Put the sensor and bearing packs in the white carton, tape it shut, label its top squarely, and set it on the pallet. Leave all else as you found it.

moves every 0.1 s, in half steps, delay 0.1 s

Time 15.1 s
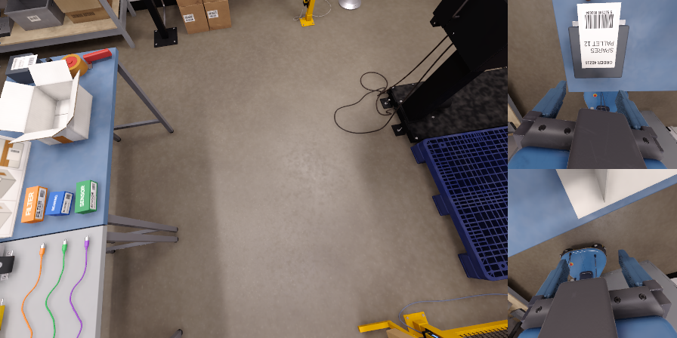C571 R174676343500600500496500400094e098642343 L190676458500600500496500400094e112636453

hold
R502478496494486487500 L500478503503516495500
R506442488487462467500 L498446507509540485500
R504420482480448462500 L495426509513552477500
R501414479477446470500 L493422513515554470500
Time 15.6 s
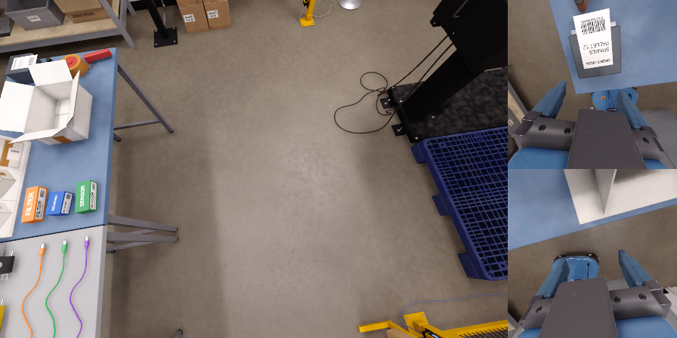C571 R175665341520598494520490403094e092645343 L190666460511599505472508404094e109638453

R500420474474446477500 L492428516516556472500
R499428470474448483500 L489438519518556481500
R500436464473448485500 L489450519519554485500
R500442464474448490500 L489458519519554485500
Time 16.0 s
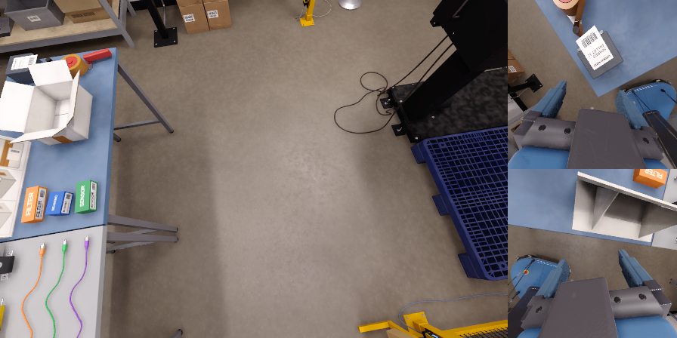C571 R175649334539591488554467422094e090645342 L187651464531595508438527427094e103641453

R497446464474448490500 L485460520520554487500
R495444461474446490500 L480460520521554488500
R492444458473446488500 L479462522521554488500
R493444459475448487500 L479460522522554486500
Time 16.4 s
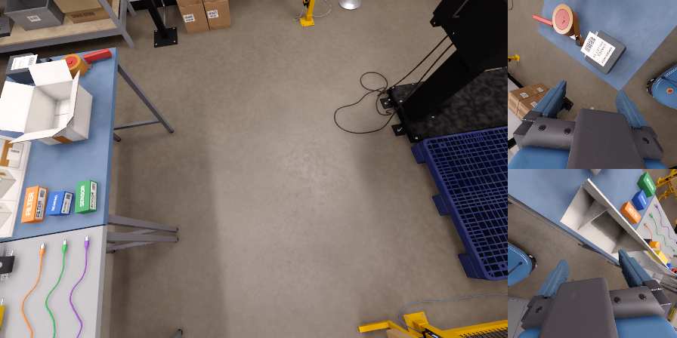C571 R174636325552585489575449458094e090645338 L183643468544590507417543464094e099643455

R495444461475448487500 L479460522523554487500
R496444460473446488500 L480462520523554487500
R497460470480460490500 L487472515518540491500
R499484488491484495500 L493488508508516497500
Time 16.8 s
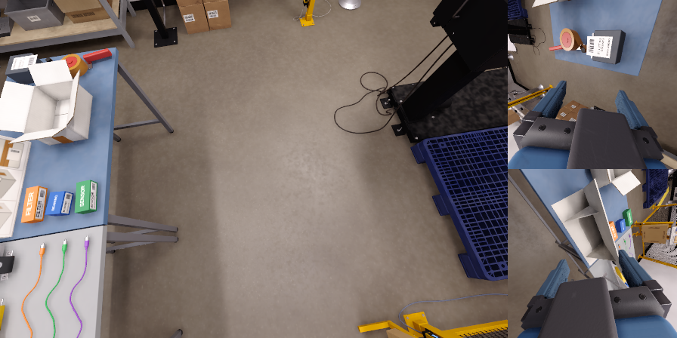C571 R173625317563578496578437499094e092644333 L179634472554584503416554505094e095645458

hold
L501500502500500500500
R500500500
L500500500
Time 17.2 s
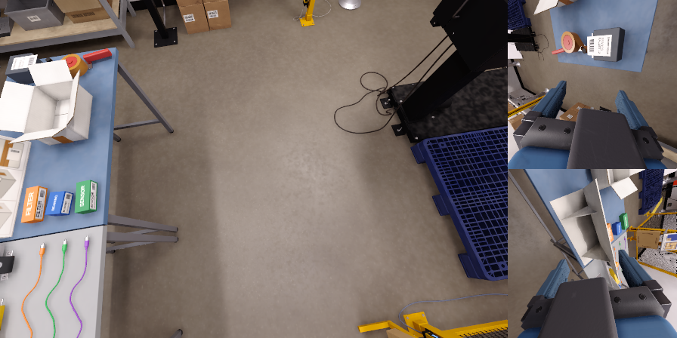C571 R173625317563578495578437499094e092644333 L179634473554584503416554506094e095645458

B500501499
B499505497
B499511493
B498516489
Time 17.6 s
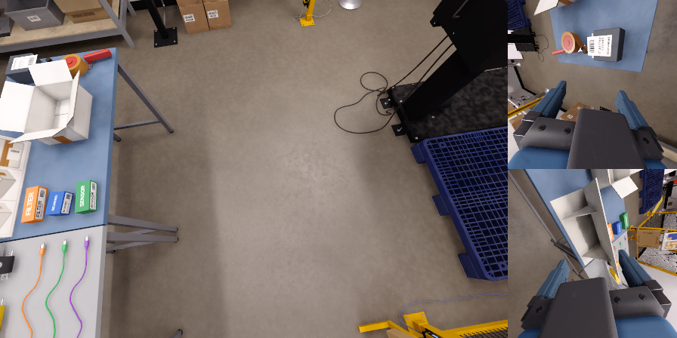C571 R172625317563578495578437498094e091644334 L180634473554584502416554507094e096645460

B498521486
B497526484
B497530481
B497534477
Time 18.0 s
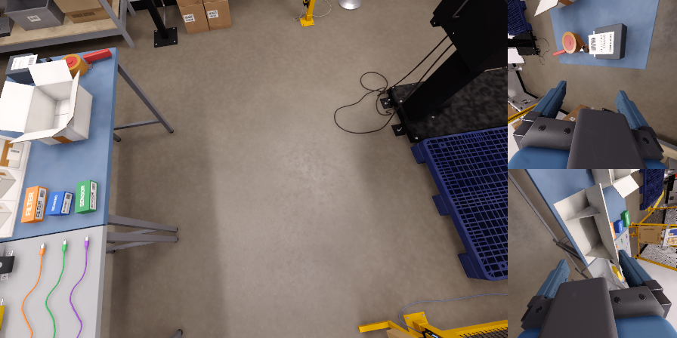C571 R167625323562578491578437494094e087644343 L182634477554584499416554511094e098645468

B497538474
B496543472
B496546470
B496549468
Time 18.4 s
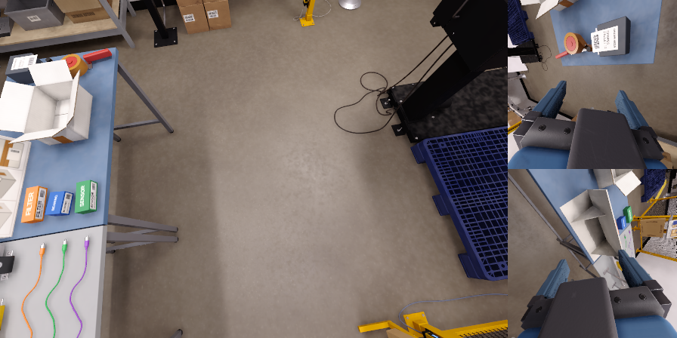C571 R159625330561578486577437488094e081644358 L188634483554584495418554518094e104645482

B496551466
B495554465
B495555464
B496557462
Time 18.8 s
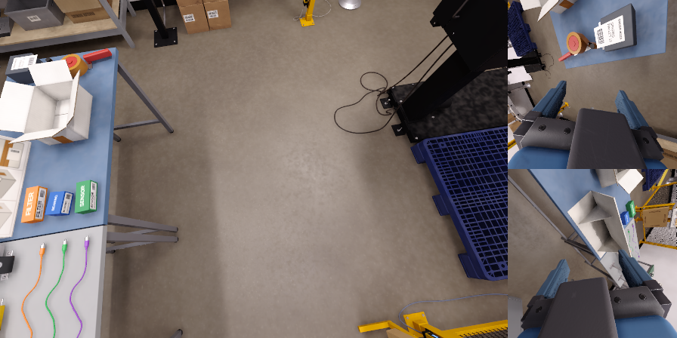C571 R151625342559578479575437479094e076644378 L196634491553584489420554527094e112645498

B496557462
B495558462
B495558462
B495558462
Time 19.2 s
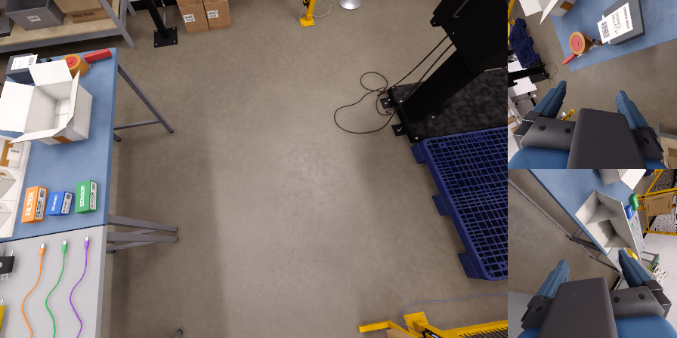C571 R142625357556578472572437469094e073644400 L207634498551584482424554537094e123645515

B495556463
B496555464
B496553466
B496550467
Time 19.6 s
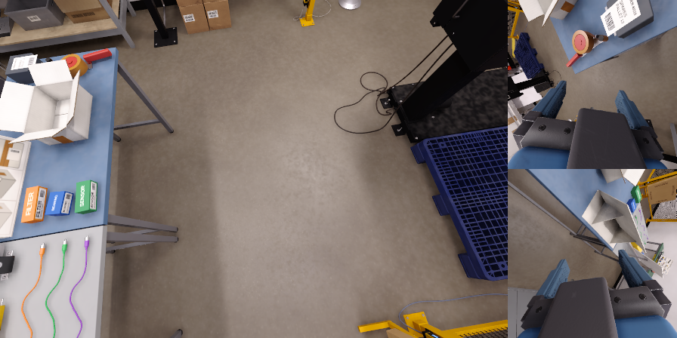C571 R137625370553578465568437462094e073644421 L217634504549584476429554545094e135645530

B496547469
B496544471
B496540473
B496537476
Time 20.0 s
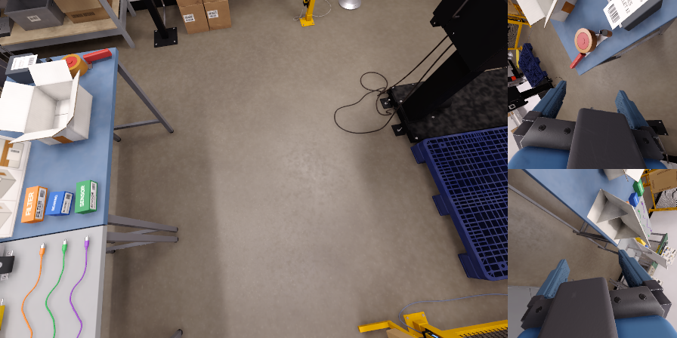C571 R134625380550578461565437457094e074644437 L224635507546584472433554551094e146645540

B497533479
L499500498 B497528481
B498523484
B498518488
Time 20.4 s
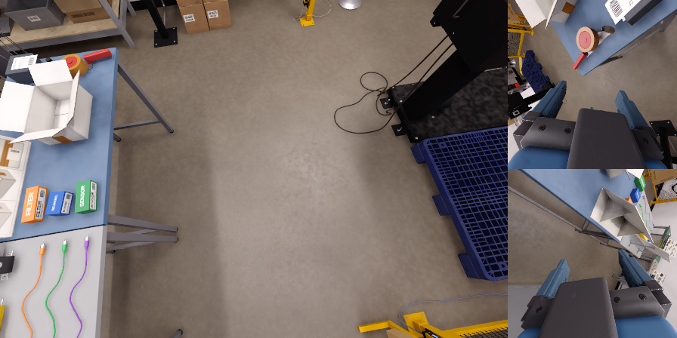C571 R132624388547578458562437453094e076644448 L230635509545584470436554555094e154645547

B499513491
B499508495
B499504498
B500503498
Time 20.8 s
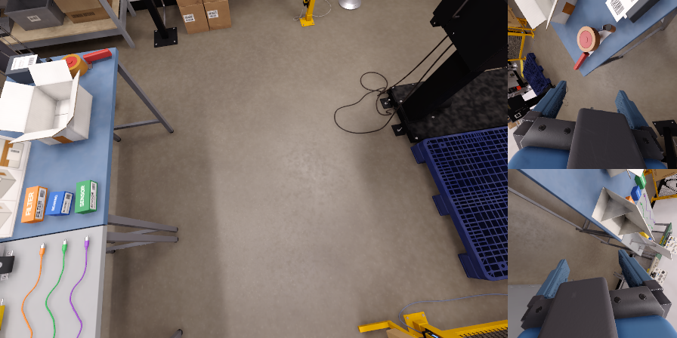C571 R131625390546578458561437452094e077644452 L231635509544584469437554556094e156645549

B501508494
B501515490
B501521486
B502526483
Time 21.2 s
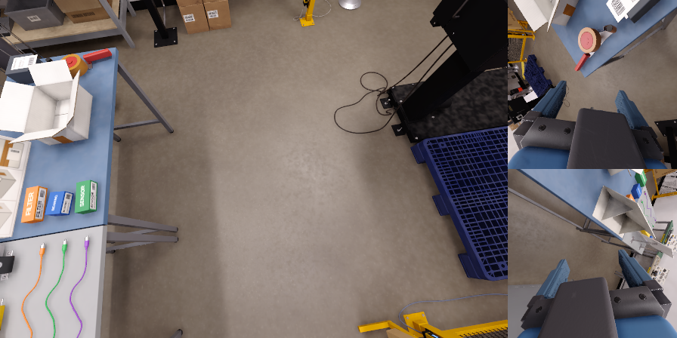C571 R130625392545578457559437450094e078644456 L234634508544584468439554558094e161645551

B503531479
B504536475
B504541472
B505546469
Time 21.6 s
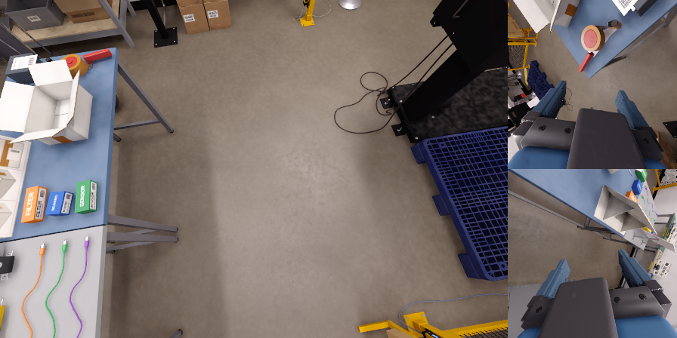C571 R131625400542578453555437445094e084644467 L243634508541584465443554562094e174645555

B505550466
B505553463
B506556461
B507559460
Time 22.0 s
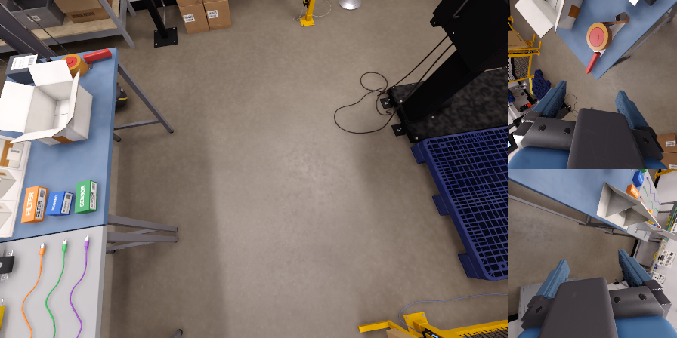C571 R133625410536578449549437440094e094644483 L257634505537584460451554568094e193645560

B507561459
B507562457
B507563456
B507564456
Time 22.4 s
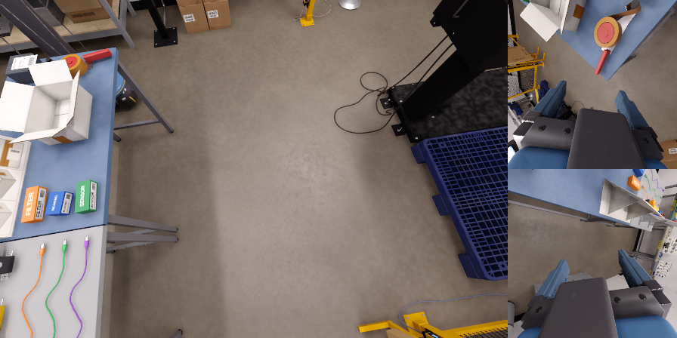C571 R138625424528578444539437433094e108644500 L274635499530584455461554575094e216645563

B506563457
B506562457
B507561458
B507560459
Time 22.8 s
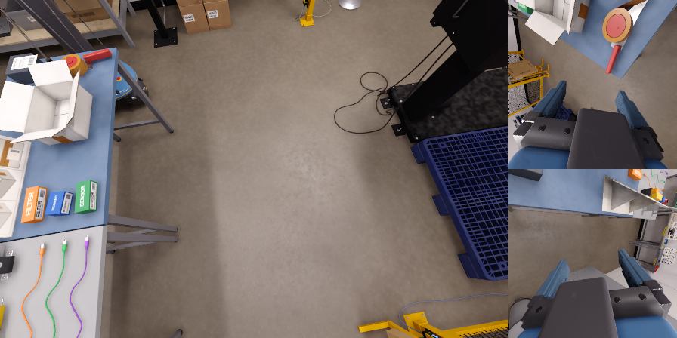C571 R143624436520578440530437428094e124644515 L289634492524584451472554579094e239645563

B506557461
B505554463
B505551465
B505547468
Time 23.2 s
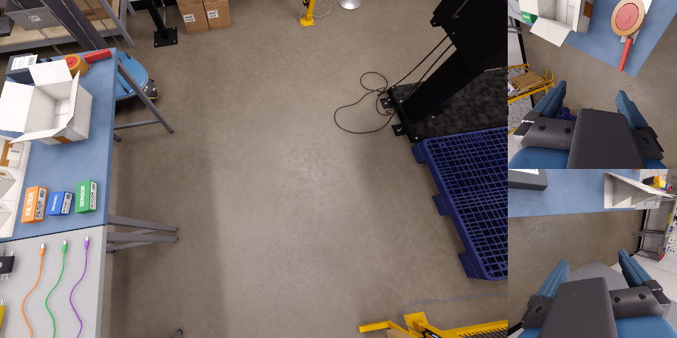C571 R149625444514578439523437426094e139644526 L299635485519584449480554582094e260645560

B504543471
B503538474
B503533477
B503528481
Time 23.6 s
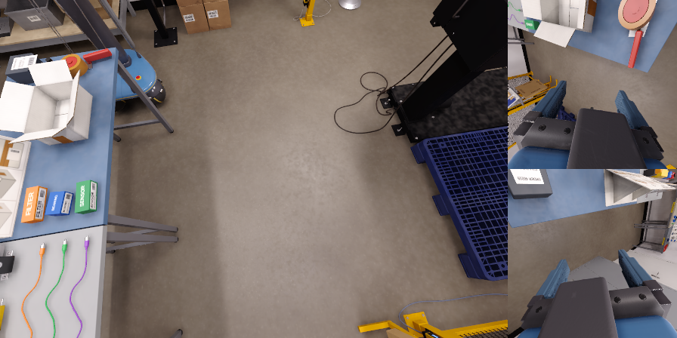C571 R154625450509578438516437424094e151644533 L307635479514584448487554583094e274645557

B502522485
B501516489
B501511492
hold
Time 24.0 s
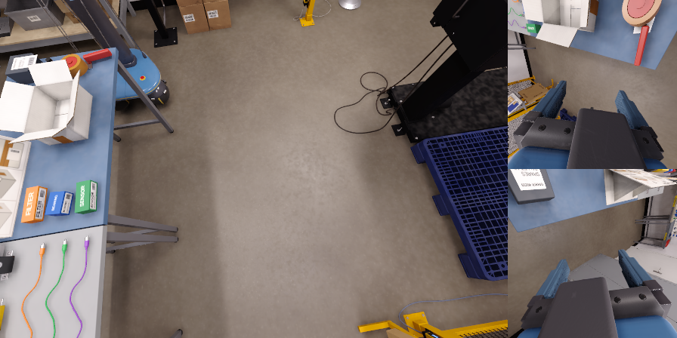C571 R156625453507578437514437423094e156644535 L310635475512584447490554584094e280645555

B500503498
B499506496
B499512492
B499517489
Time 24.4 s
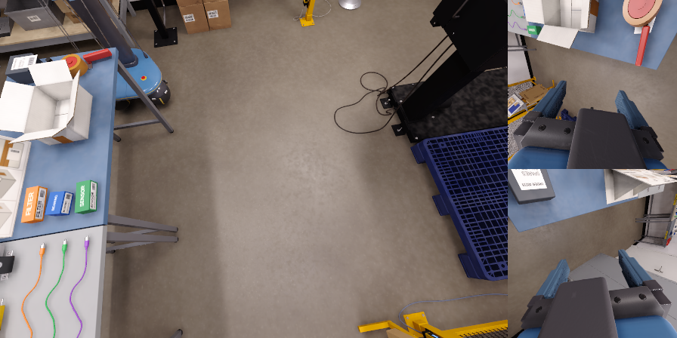C571 R156625454506578437512437423094e158644537 L310634474512584447491554584094e283645555

B499522485
B498527482
B498532478
B498536475
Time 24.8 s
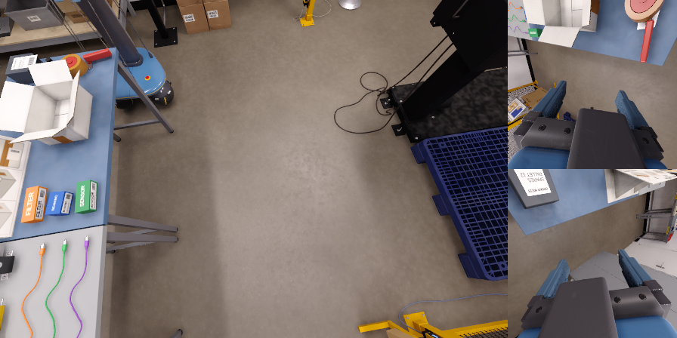C571 R160625460502578437508437423094e166644542 L315635471509584447496554584094e292645553

B498540472
B498543470
B498547468
B498550466
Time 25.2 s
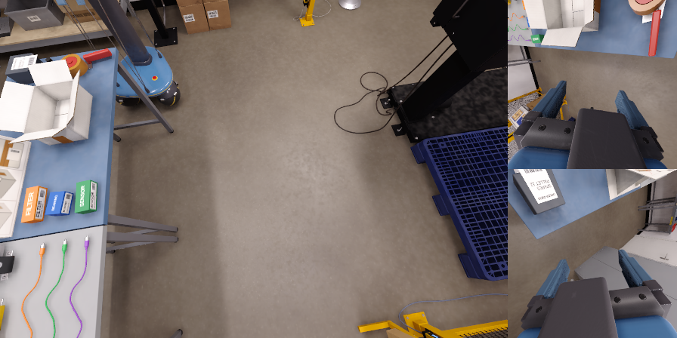C571 R167625470496578437500437422094e180644550 L323634465503584446505554584094e306645549

B498553464
B498555462
B498557460
B498558460
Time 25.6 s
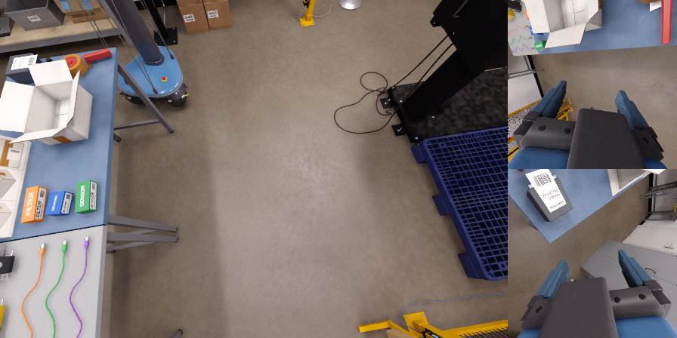C571 R176625478489578438492437423094e199644558 L330634457497584446514554583094e324645542

B498559460
B498559459
B498558459
B497558460
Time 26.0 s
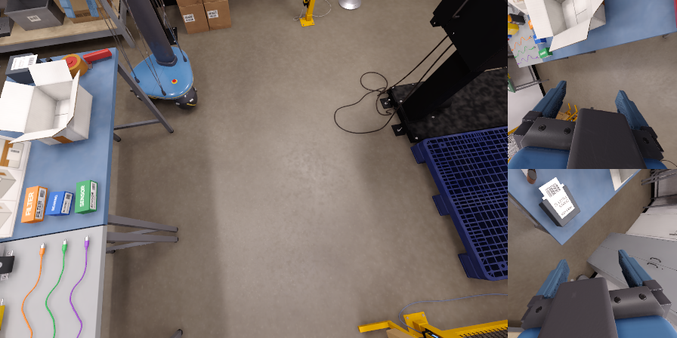C571 R187625488481578440482437424094e220644563 L337635447490584447524554581094e342645532

B497557461
B498556462
B498554463
B498551465
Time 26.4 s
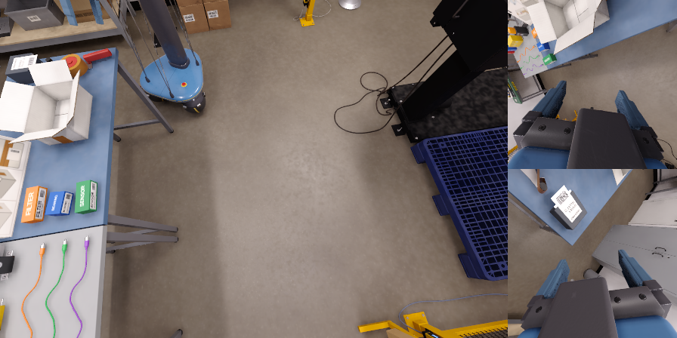C571 R199624496474578443473437427094e241644567 L343634437484584448534554577094e358645521

B498548467
B498545469
B498541471
B498537474
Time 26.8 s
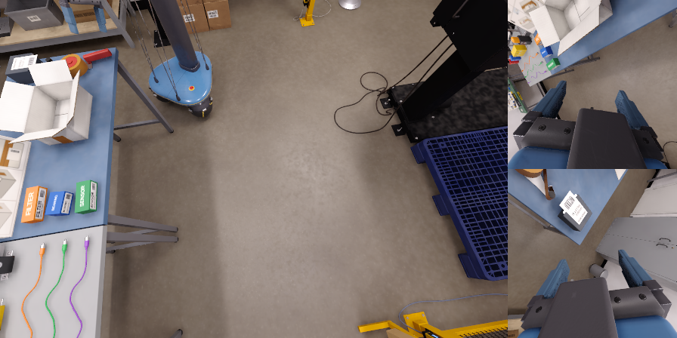C571 R209625500469578445466437430094e258644567 L347635428479584450541554574094e370645510

B498533477
B498528481
B499523484
B499519487
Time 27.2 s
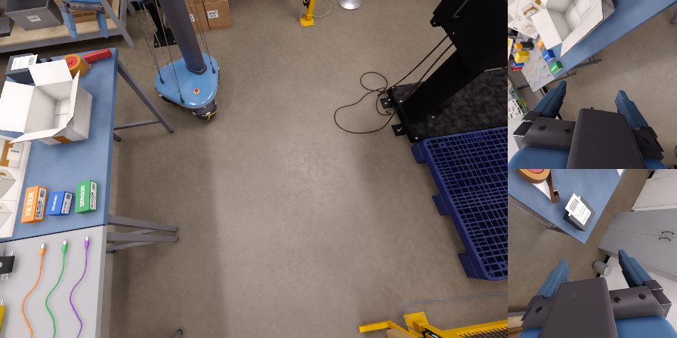C571 R216624503465578448462437432094e268644567 L349635423476584452545554571094e377645503

B499514490
B499508494
hold
hold
